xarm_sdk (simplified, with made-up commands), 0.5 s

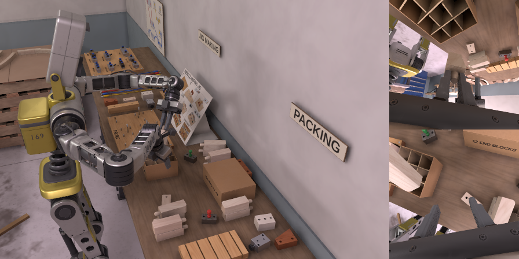R 385 -183 202, 23 30 -93, 55 -83 -13, 58. L 444 -1 255, -42 -51 -75, 67 -73 12, 15. Base. Camera 110 -1416 1136, 27 81 -53, 95 -32 0
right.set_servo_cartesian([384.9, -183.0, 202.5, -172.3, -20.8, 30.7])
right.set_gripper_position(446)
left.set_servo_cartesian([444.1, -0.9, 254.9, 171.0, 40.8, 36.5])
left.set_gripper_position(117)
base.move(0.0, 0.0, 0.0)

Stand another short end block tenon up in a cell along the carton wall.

right.set_servo_cartesian([389.1, -302.0, 133.5, -178.3, -1.7, 7.0])
left.set_servo_cartesian([460.4, 61.5, 272.0, 173.7, 6.8, 7.7])
left.set_gripper_position(1)
base.move(0.0, 0.1, 0.0)
